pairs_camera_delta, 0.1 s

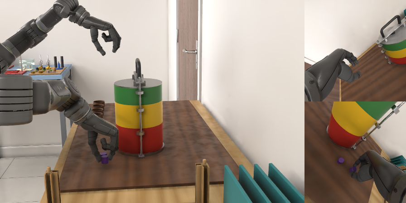R -136 157 1116, 2 97 24, 94 -10 33, 7, tips 15 32 125, 16 63 125, 6 44 71, -10 40 62, -21 39 56. L -159 -186 1425, 27 94 21, -96 25 14, 26, tips 15 -26 124, 23 -68 125, 6 -67 125, -10 -40 67, -21 -39 59. Base. Camera 456, -2 -97 -24

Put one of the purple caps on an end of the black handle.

R: position x=+1 y=-39 z=-1 rotation rx=+0.0 ry=-0.1 rz=+0.0 grip=-7 thumb thumb_x=+1 thumb_y=+5 thumb_z=-1 index index_x=+0 index_y=-5 index_z=-2 middle middle_x=+0 middle_y=+0 middle_z=-2 ring ring_x=+0 ring_y=+1 ring_z=-1 little little_x=+0 little_y=+1 little_z=-2 | L: position x=+0 y=+0 z=+0 grip=+1 thumb thumb_x=+0 thumb_y=+0 thumb_z=+0 index index_x=+1 index_y=+0 index_z=+0 middle middle_x=+0 middle_y=+1 middle_z=+0 ring ring_x=+0 ring_y=+0 ring_z=+0 little little_x=+0 little_y=+0 little_z=-1 | base forward=+0 left=+0 turn_left=+0.0
